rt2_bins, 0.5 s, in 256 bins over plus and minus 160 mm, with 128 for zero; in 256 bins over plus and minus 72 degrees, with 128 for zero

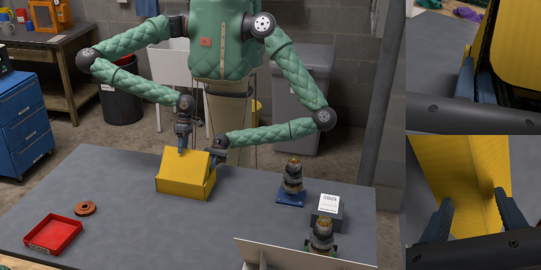R 645 -6 1000, 35 0 -94, 94 1 35, 54. L 654 123 926, 100 2 -8, 2 -100 2, 2. Base. Camera 2141 638 2032, -81 -29 -51, -32 95 -4

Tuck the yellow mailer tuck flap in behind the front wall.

0 151 128 122 128 122 127 129 128 128 128 128 128 128 255 128 128 128
